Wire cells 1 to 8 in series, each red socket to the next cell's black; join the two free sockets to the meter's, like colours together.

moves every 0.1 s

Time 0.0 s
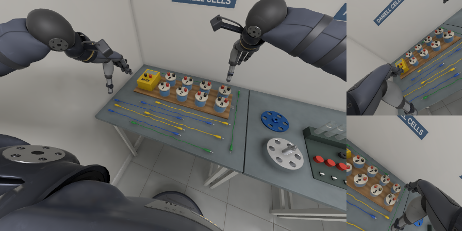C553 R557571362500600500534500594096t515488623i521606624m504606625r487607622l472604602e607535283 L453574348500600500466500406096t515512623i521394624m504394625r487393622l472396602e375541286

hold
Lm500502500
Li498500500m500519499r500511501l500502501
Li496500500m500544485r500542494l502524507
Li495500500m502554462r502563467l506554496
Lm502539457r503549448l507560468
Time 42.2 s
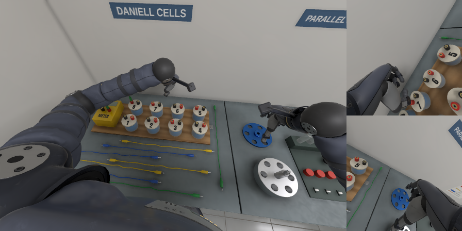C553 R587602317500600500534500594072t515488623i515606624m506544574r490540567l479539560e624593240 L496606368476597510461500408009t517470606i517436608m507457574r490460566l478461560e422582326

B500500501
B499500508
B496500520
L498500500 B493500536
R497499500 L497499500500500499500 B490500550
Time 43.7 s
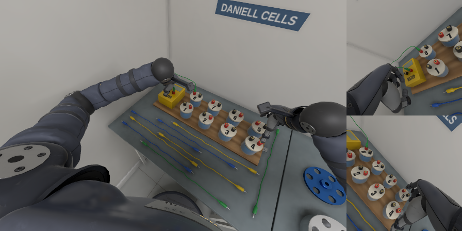C553 R587601317501600500534500594072t515488623i515606624m506544574r490540567l479539560e624593240 L496606369477597510461500408009t517470606i517436608m507457574r490460566l478461560e423582327

L503500500
R502500499
R502500499
hold
L500500500
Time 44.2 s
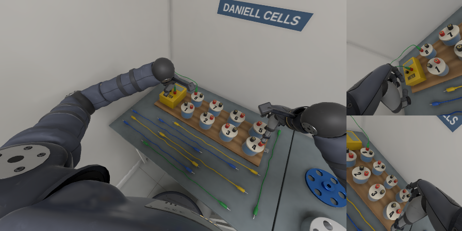C553 R587602317500600500534500594072t515488623i515606624m506544574r490540567l479539560e624593240 L496606368476597510461500408009t517470606i517436608m507457574r490460566l478461560e422582326

hold
hold
R503503492499499499500t500502501i500498501 L504491495500502501500t500502500i500498499
R505506483499498497500t500510502i500490502 L508481489501505501500t500503500i500497499
R507512477498495494500t500512501i500488501 L513477482502510503500t500503500
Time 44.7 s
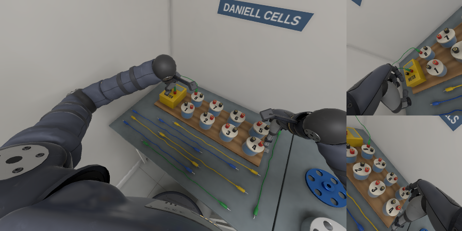C553 R589603312504600499532500595063t515493624i515597626m506544574r490540567l479539560e625592236 L499601365476596512456500410013t517473606i517433607m507457575r490460566l478461560e423581327

R507518475497493492500t500513501i500490500 L516481476503515505500
R507523477497492490500t500508500i500494498 L515499478503518505500
R506525480497491490500i500491488 L512520483503518504500
R505527483498491490500t500501497i501488482 L507533489503517504500
R504528484498492490500t500505493i501490485 L503537494504517504500
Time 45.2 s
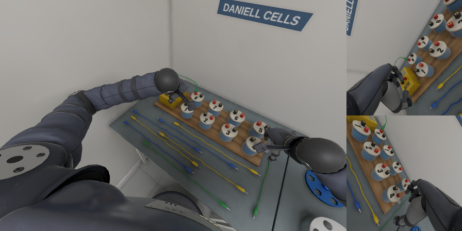C553 R593617301522597496517500599042t515505624i516579611m506544574r490540567l479539560e629590220 L505608357473593526430500428014t517474606i517433607m507457575r490460566l478461560e424583327

R504529484498492489500t501511485i501491493 L502539496504518504500
R504529485499491489500t501510484i501490499 L502539496505518503500
R504530486499491490500t500510489i500495500 L501539497505518503500e482505488
R504530487499492490500t500509495i500496500 L500539498505518503500
R503531489500492489500t500507499 L500539499505517502500
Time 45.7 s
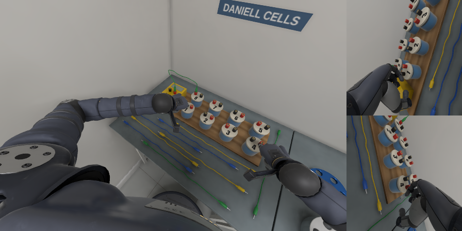C553 R596632294541591499502500600020t516521607i517569608m506544574r490540567l479539560e629588210 L506629356478588542410500455014t517474606i517433607m507457575r490460566l478461560e415587320

R502531490500492489500t500499500i501495499m500500499r500500499l500500499 L500539499505517502500
R502532491500492490500t500498500i500499500m501500500 L500539499505517501500
R502532493501493491500t501503500m500500501 L500538500505516501500
R501527495501495494500m500500501 L500532500503510500500
R501520498t501505500l500500501 L500524499501504500500
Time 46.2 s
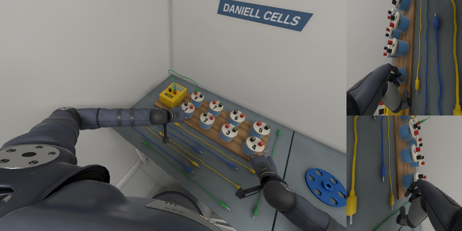C553 R597648290554584506489500599016t517525607i517567608m506544575r490540566l479539559e627591204 L506647357489584553402500479014t517474606i517433607m507457575r490460566l478461560e411591315

R501512500t500501499i501497499m500500499l500501500 L500514499
R500505500t500501500i500500499 L500506500
Ri500501500
Rl500500501
R500500500m500500501
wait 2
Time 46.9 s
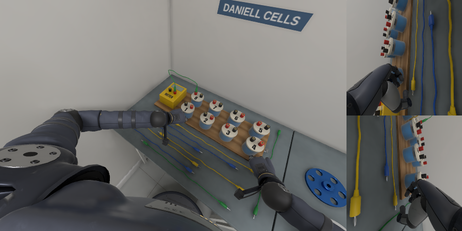C553 R597650290554584506489500599015t517526607i517568608m506544575r490540566l478539560e626592203 L506650356489584553402500479014t517474606i517433607m507457575r490460566l478461560e411592314

R500508500499499500500 L500507501501501500500
R499515500499498500500 L499515501501502500500
R499517500 L499517501
R500514500e498503501 L500514500
R500511500e499502502 L500511500
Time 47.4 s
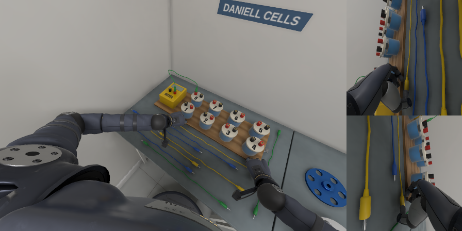C553 R597657290554584506488501599015t517526607i517568608m506544575r490540566l478539560e625594204 L506657357489584554402500481014t517474606i517433607m507457575r490460566l478461560e412595312

R500508500 L500508500
R500505500 L500505500
R500503500 L500503500
hold
hold
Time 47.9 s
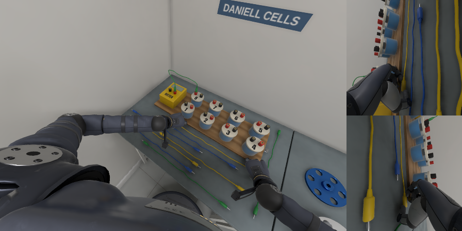C553 R597659291554584506488500599015t517526607i517568607m506544575r490540566l478539560e624595204 L506659357490584554402500481014t517474606i517433607m507457575r490460566l478461560e412596312

Rt500504500i500496501 Lt500496500i500504500
Rt500505500 Lt500495500
Ri501495500 Li501504501
Ri501495500 Lt501497500i501504501
Ri501495500 Li501505500
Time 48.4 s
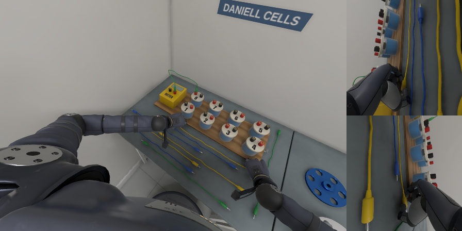C553 R597659291554584507488500599008t517531607i518564608m506544575r490540566l478539560e624595204 L506659357490584554402500481007t517469606i518437608m507457575r490460566l478461560e412596312

Rt500502500i500495500 Lt500498500i500505500
Rt501503500i500501500 Lt500500499i500501500
Lt500499499i500502499m500500499r500500499l501500499
Rt501500499i501497499m500500499l501500499 Lt501496498i501505498m500500497r500500497l501499497
Rt501502498i501493498m500500497r500500498l501500498 Lt500494497i501507496
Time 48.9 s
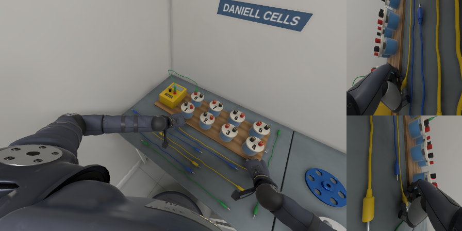C553 R597659291554584507488500599005t518533606i518562607m506544574r490540566l479539559e624595204 L506659357490584554402500481004t518467605i518440607m507457573r490460564l479461558e412596312

Rt501505497i501491497r500500497l501500497 Li501506497m500500497r500500497l501500497
Rm500500497r500500497 Lt500493498i501506498m500500497r500500497l500500498
Rt500506498i501494498m500500497r500500497l501500497 Lt501495499i501505500m500500497r500500497l500500498
Rm500500497r500500497 Lt501495498i501505499m500500497r500500497l500500498
Rt500506498i501494498m500500497r500500497l500500498 Lt501494497i501506498m500500497r500500497l501499498
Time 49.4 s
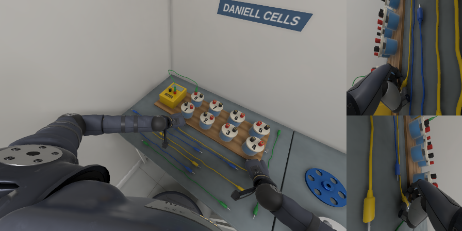C553 R597659291554584506488500599002t518534605i518559606m506544569r490540561l479540555e624595204 L506659357489584554402500481002t518466606i519441607m507457568r490460560l479461554e412596312

R501500500i501493498m500500497r500500497l500500498 L500500501t501493497i501507497m500500497l500499498
R501495500 L502493501m500500497r500499498l500499498
R502488501t501506497m500500497r500501498l500501498 L505484501e501492508
R502479503500500501500t501505497i501495498m500500497l500501498 L509473501498498499500i501506498m500499498r499499498l500499499
R502474504500500503500t500503498i500497499r500501498 L511468501495496499500t500494498i501505499r499499499l500499499
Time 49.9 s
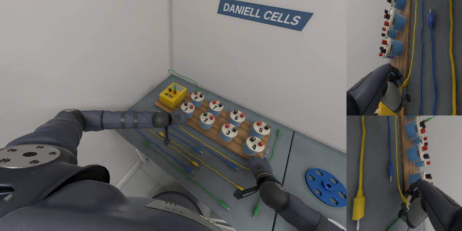C553 R597652291553585506488501599002t518534606i518558607m507544564r490541558l479541552e626593204 L509650357489585552402500479002t518466606i519442607m507456564r490459557l478459552e413593315

R502474505499501507500t500502499i500498500m500501499r499502499l500501499 L513467501492492498500t500495498i501504499
R502475505499501511500m500501500l500501500 L514468501489488497500t500497498i500502499m500499499r500498499
R502476506499501513500m500501501r500501501 L514470501487486496500m500499500r500499500l500500501
R503477507499501514500m500500501 L514471501487486495500m500500501r500500501
R503478507499502514500 L514472502487487494500
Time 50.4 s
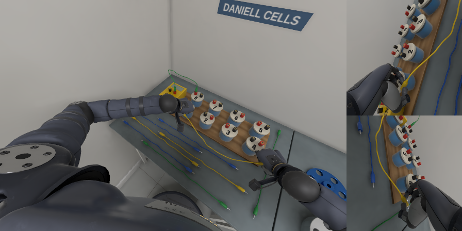C553 R598640294534594503490500599003t517534606i518559608m507545564r490542558l478542552e631583204 L516635357486594530410500457003t518466606i518442607m507455564r490458557l478458552e420590321

R502478507499502514500t500503499i501496498 L514473502487487494500
R502479508499501514500 L516474502488486493500
R504480509499501514500 L517475502489486493500e518496509
R504480510499502514500 L518476501489486492500e518496508
R504480511499502514500 L519477502489486491500
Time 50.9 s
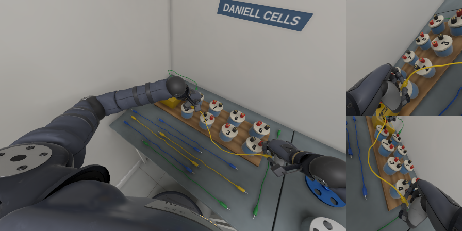C553 R598629299509600501493500600003t517533606i519558607m507544565r490542558l478542552e635573204 L525621357496600506424501436003t518466606i518442607m507455564r490458557l478458552e429588326

R504481512499502514500 L520479502490486491500
R505482513499502515500 L521479502491487491500
R506484514499501515500 L523481502491487490500
R506485516500501514500 L525483502491486489500
R506487518500502514500 L526486502492486489500
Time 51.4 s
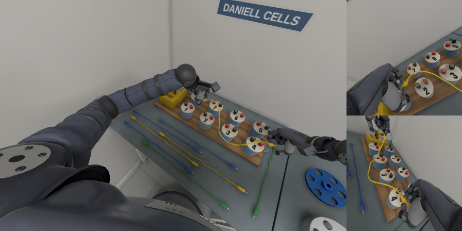C553 R600620307483598499495500600003t517533606i519558607m507544565r490542558l478542552e636570207 L538611358515598490442500418003t518466606i518442607m507455564r490458557l478458552e440590328

R506489518499502514500 L526488502493486489500
R507491519500502514500 L527491502493486488500
R507493520500501514500 L529494502494487488500
R507496521500501514500 L529496502495487487500
R507497521500502514500 L529498502495486487500
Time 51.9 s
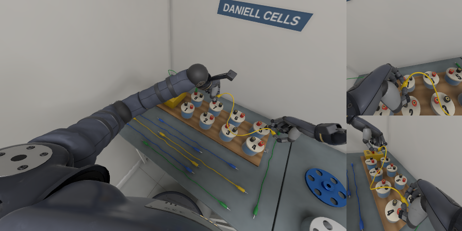C553 R603616318457591499498500600003t517533606i519558607m507544565r490542558l478542552e635576214 L554607359540591485465500406003t518466606i518442607m507455564r490458557l478458552e452594326

R507500521500502514500t501504498i500497499m500500501l501499501 L529501502496486487500
R508501521501502514500 L530501501497486487500e521512490
R508501521501502514500 L529504501497486486500m500500501e520513488
R507502521500502514500 L529505501498487486500
R507503521500502513500 L529507502499486486500
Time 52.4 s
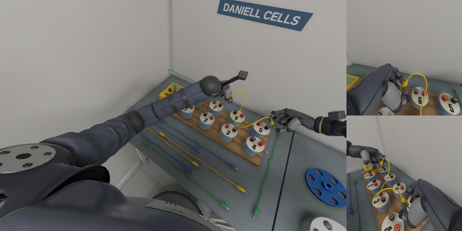C553 R606616329435576501501500600003t517534606i518558608m507544565r490542558l479541553e632585224 L571608360564577494490501401003t518466606i518442607m507455565r490458557l478458552e464601320

R507504521501502513500 L528509502499486486500t501496498i501504498m500500499
R507506521501502514500e490511524 L526513501500486486500t501495498i501505498r500499499l501500499
R507508521501502514500 L525517501501486486500t501494497m500500498
R507512520501501512500 L522523501501487487500i501506498e519514477
R506516519500501510500 L519529500501488489500t501493496i501506497e513508485
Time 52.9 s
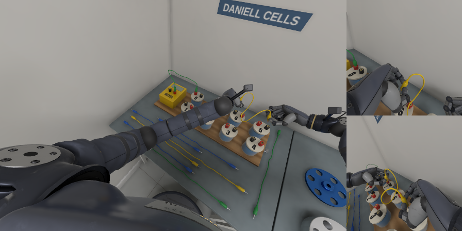C553 R609620341419558503504500600003t517534606i518558608m507544565r490542558l479541553e625591238 L585617362580559512515500401002t518466606i519442607m507455563r490457556l479458551e476609308

R504517514500501507500 L512528500501493493500t501494497i501505498r500500499e506502495
R502515507t502505498i501496498m500500499 L505522500501497496500t501496498i500502499e500499501
R501510502t502504499i501497499l500501499 L501513501t501497499m500500501r499500500e498499502
R500504500 L500505500r500500501l500500501e500499501
Ri500497499 L500501499m500500502
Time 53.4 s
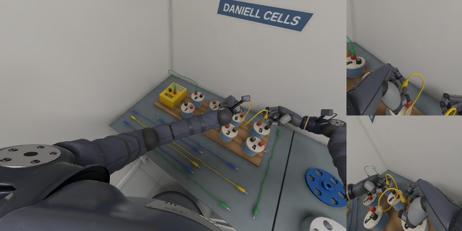C553 R610625344416554504505500600003t518534607i519558608m507544565r490542558l479541552e622594244 L588625362582554517520501402003t518466606i518442607m507455564r490457557l478458552e477610307

Lr500500501
hold
hold
R500501500505500504500
R499501501511499508500
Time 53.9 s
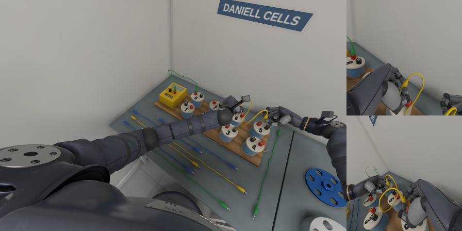C553 R610626344414551506505495600003t518534607i518558608m507544565r490542558l479542552e621595244 L588625362582555517520501402003t518466606i518442607m507455565r490457557l478458552e477610306

R499503501513499509500
R499502502513499509500
R499503501509499507500
R499502501505499504500
hold
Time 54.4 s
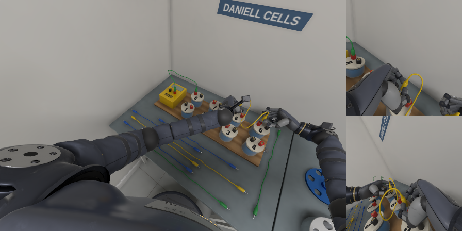C553 R610626345409539512504479598003t518534607i518558608m507544565r490542558l479542552e615599248 L588625362582555517520501402003t518466606i518442607m507455565r490457557l478458552e477610306

hold
R500500499
hold
hold
hold
R499501500501500499500t501505498i501496498 L501503503t501496498i501503499
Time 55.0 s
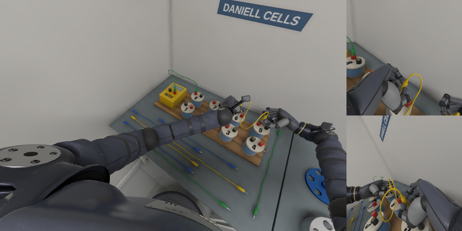C553 R610626344409539512504479598003t518534607i518558608m507544565r490542558l479542552e615599249 L588625362582555517520501402003t518466606i518442607m507455565r490457557l478458552e477610306

R499501500502501499500i501495498m500500499r499501499 L503505506i501504499m500500499r500500499e502494506
Rl500500499 L503506505t501495498m500500498l500500499e501493508
Rr500501499 L501506503499500500500e500495506
R500501500t501506497m500501499r500500499 L499505501t501494498i501505498e499498502
R500502500 L499503500e500500501
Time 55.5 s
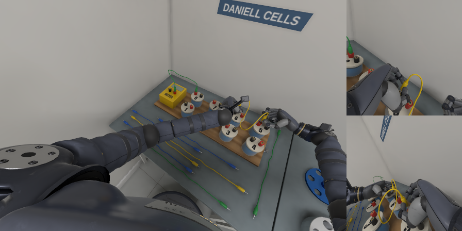C553 R609627344409539514505477597003t518534607i519558608m507545563r490543557l478542551e615600248 L589628364582555516520500402002t518466606i519442608m507455563r490458557l478458551e477607309

R500503500 L500503500e500501500
R500503500 L500503500e500501499
R500503500 L500503500e500500499
hold
R499501500 L500502500
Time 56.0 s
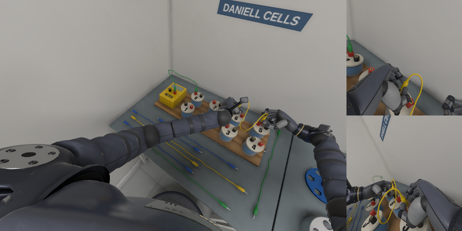C553 R610628345409539514505477597003t518534607i519558608m507545563r490543556l478542551e615600249 L589630364582555516519500402002t518466607i519442608m507455563r490458557l478458551e478608309

hold
R500501500
hold
hold
hold
Li500505498r500499499
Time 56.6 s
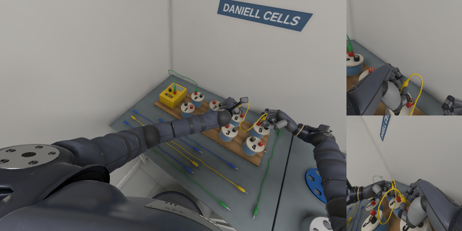C553 R610629344409539514505477597003t518534607i519558608m507545563r490543556l478542551e615600249 L589630364582555516520500402002t518466607i519442608m507455563r490457556l478458551e478608309

Lt500493497
Rt500508496i501493496 L499501499t501490495i501508496
Rt501510495i502491495 L496501496t501485491i502513492m500500501r500500501
R501502500 L495503495i502513493m500499500
R501504500 L497504497t502483490i501514491r499500500
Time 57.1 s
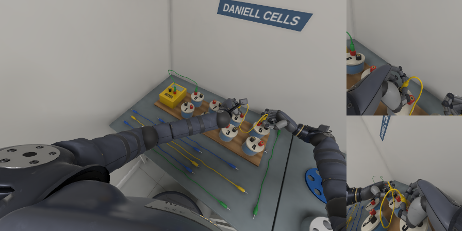C553 R610629344409539514505477597002t519534607i519557607m507545563r490543556l478542551e614600249 L588630362582555516519500402001t518465606i524444607m507455563r490457557l478458551e476609308

R500506500t500512494i501490495 L499506500t502481489i498515490r500500499
R499509500t500514493i501489494 L500508501t503480487i499517488
R499511499t500516492i502487493 L500510500t504479486i502519486
R499511499t500518490i503485492 L499511498
R499512498t501519488i504483490 L499512497t503480487
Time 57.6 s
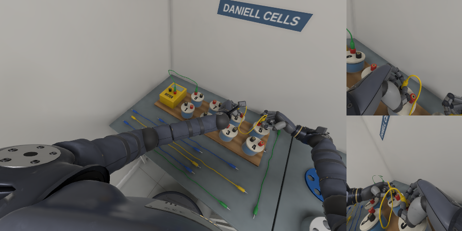C553 R610631344409539514505476597001t520535606i519557607m507545563r490543556l478542551e614600251 L588633363582554516519500402001t520464606i519441609m507455563r490457556l478458551e477610307

R499515498t501520487i504481488 L500513497
R500516498 L500513498
Rt498519489
R500512498t498519488 L500510498
R500509499 L499508499
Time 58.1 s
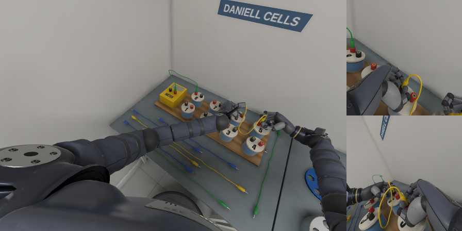C552 R610632345409539514505476597000t522537605i519558607m507545563r490543556l478542551e614600252 L589634363583554517519501402001t520464606i519441609m507455563r490457556l478458551e478610307

R500507500 L499505500
R500505500 L499503500
R500503500 L499502500
hold
hold
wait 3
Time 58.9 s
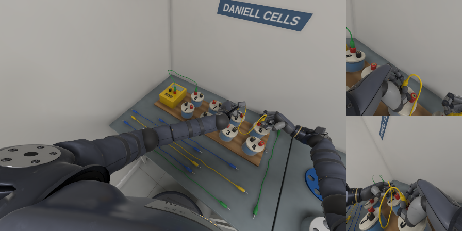C553 R610632344409539514505477597000t522536606i518558607m507545563r490543556l478542551e613600251 L588634362582555516519500402001t520464606i519441609m507455563r490457556l478458551e477610306

R500502500t499511494i502489494
R500500500499500499500t500501500i500498500
R500497500496500495500t500499500i500501500
R499494500493501490500t500498500i500502500 L499502500
R499491501492502488500t501497499i500503499
